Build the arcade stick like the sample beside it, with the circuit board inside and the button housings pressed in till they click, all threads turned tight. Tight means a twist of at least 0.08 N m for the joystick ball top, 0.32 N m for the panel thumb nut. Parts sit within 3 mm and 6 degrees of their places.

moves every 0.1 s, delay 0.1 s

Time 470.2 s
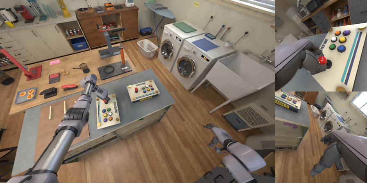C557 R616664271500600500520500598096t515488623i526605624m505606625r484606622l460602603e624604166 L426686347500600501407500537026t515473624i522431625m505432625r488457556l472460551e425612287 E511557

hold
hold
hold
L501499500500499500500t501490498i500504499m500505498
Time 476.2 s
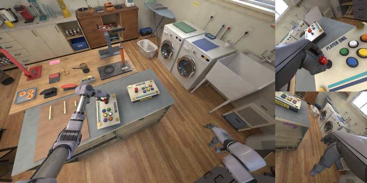C557 R616664271500600500520500598096t515488623i526605624m505606625r484606622l460602603e624604166 L426686347499600501403499474026t514473624i522431625m505433625r488458556l472460551e413633264 E511557

L501499500499530500500
L501499500499524501500
L500500500499522501500
L500499499499519501500
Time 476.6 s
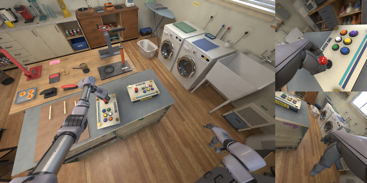C557 R616664271500600500520500598096t515488623i526605624m505606625r484606622l460602603e624604166 L427686347500600501403500523026t515473624i522431625m505433625r488458556l472460551e422621280 E511557

L501499499499512501500t503481495r500499500
hold
hold
hold
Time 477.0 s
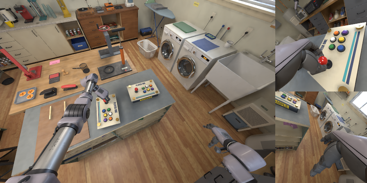C557 R616664271500600500520500598096t515488623i526605624m505606625r484606622l460602603e624604166 L427686347500600501408500540026t515474624i522431625m505434625r488457556l472460551e427610289 E511557

hold
L500499499500499500500t501488497i500506499m500505498
L500499499500498500500t500498500i500501500m500501500
L500499499500497500500t500501500i500499500m500499500
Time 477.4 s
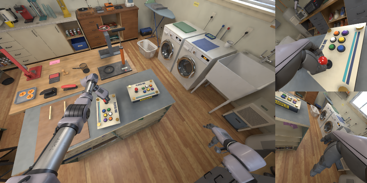C557 R616664271500600500520500598096t515488623i526605624m505606625r484606622l460602603e624604166 L427686347500600500408499539027t515474624i522431625m505434625r488457556l472460551e426612288 E511557

L500498501500495500500
L500499500500484500500t500500499i500499500m500499500
L500500500500472499500t500500499i500499500m500499500
L500501498500465499500t500504500i500496500m500496500
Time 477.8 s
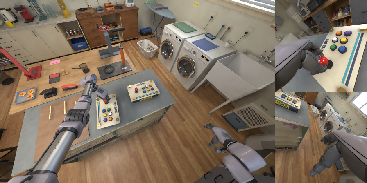C557 R616664271500600500519500598096t515488623i526605624m505606625r484606622l460602603e624604166 L427685347499600500404499529030t515476624i523430625m505432625r488457556l472460551e423619282 E511557

L500500499500458499500t500506500m500494500r500502504l500501503
L500500500500452499500r500501505l500501504
L500501499500448499500t500502500r500501505l500501504
L501500500501447499500r500501505l500501505
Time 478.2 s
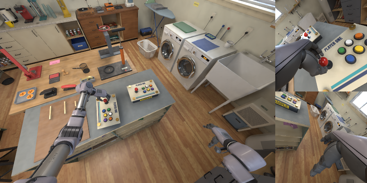C557 R616664271500600500519500598096t515488623i526605624m505606625r484606622l460602603e624604166 L427685347499600499404499471039t515481624i523426625m505427626r488458559l473461553e413634264 E511557

L501500500501447500500t500499500r500501505l500501504
L501501500501447500500r500501504l500501504
L500501500501447500500r500501502
L500500500501447500500r500501501
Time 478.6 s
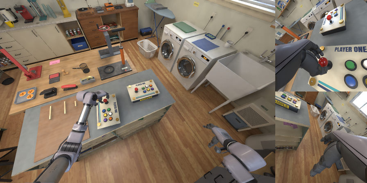C557 R616664271500600500520500598096t515488623i526605624m505606625r484606622l460602603e624604166 L427685347500600499451499413040t515481624i523426625m505426626r489459565l473462558e414644247 E511557

L500500501501447501500
L500500501501447501500
L501500500500448501500
L500500501500448501500
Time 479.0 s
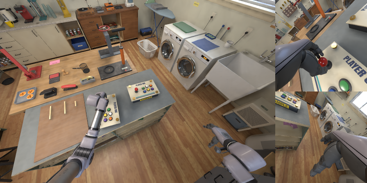C557 R616664271500600500520500598096t515488623i526605624m505606625r484606622l460602603e624604166 L427686347501600500525499403040t515480624i523426625m505426626r489460566l473462559e430649243 E511557

L501501501500447501500
L501500501500447501500
L500500500499447501500
L500500501499447501500
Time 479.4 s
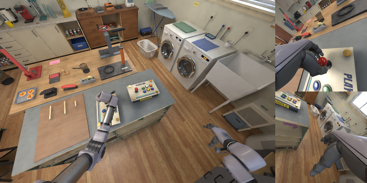C557 R616664271500600500520500598096t515488623i526605624m505606625r484606622l460602603e624604166 L427686347501600500584499447040t515480624i523426625m505426626r489460566l473462559e445646252 E511557

L500500500499447501500
L500499500499447501500
L500500500499450501500
L500500501499453500500
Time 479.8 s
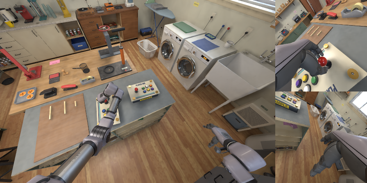C557 R616664271500600500520500598096t515488623i526605624m505606625r484606622l460602603e624604166 L427686347501600501598499519040t515480624i523426625m505426626r489460566l473462559e451634269 E511557

L500500500499467500500
L499499499499484500500
hold
hold
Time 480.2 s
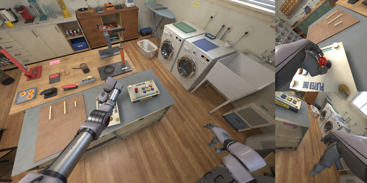C557 R616664271500600500520500598096t515488623i526605624m505606625r484606622l460602603e624604166 L427686347500600500578500563040t515480624i523426625m505426626r489460566l473462559e451618284 E511557

L501499501500502500500m500501499
L501499501500504500500t500496500i500504500m500505499
L500500500500505500500i500505500m500505500
L500501500500508500500t500496500
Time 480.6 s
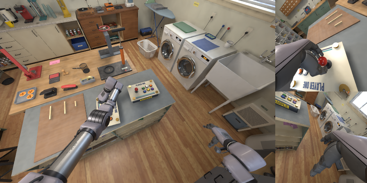C557 R616664271500600500520500598096t515488623i526605624m505606625r484606622l460602603e624604166 L427686347500600500579500561038t515480624i523426625m505427625r489460566l473462559e451619283 E511557

L500501500500524500500t500497500i500505500m500499500
L501500500500541500500t500497500i500505500m500498500
L500501498500550500500t500497500i500500499
L500500499501552500500i500502499m500503499
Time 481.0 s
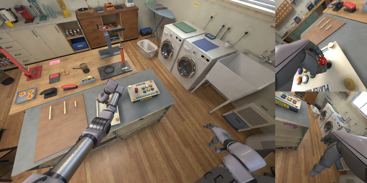C557 R616664271500600500520500598096t515488623i526605624m505606625r484606622l460602603e624604166 L427686347500600500597500523031t515476624i522431626m505429625r489460566l473462559e451635269 E511557

L500500500501552501500t501489497i500506498m500507498r500500498l500500498
L500500500501553501500t501483495i499511498m500510497r500500497
L500500500500553501500t501482495i499511498l500500497
L499500500500552500500m500509497r500500497
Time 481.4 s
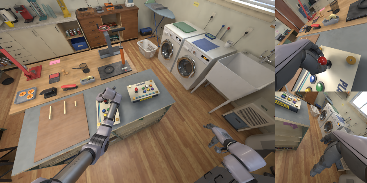C557 R616664271500600500519500598096t515488623i526605624m505606625r484606622l460602603e624604166 L427686347500600500586500450027t515474624i522431625m505431625r489460564l473462558e445647251 E511557

L500499500501552500500i499511497r500500497l500500498
L499499500501553500500t502482495l500500498
L499500500501553500500m500508498r500500497l500500498
L499499501500553499500
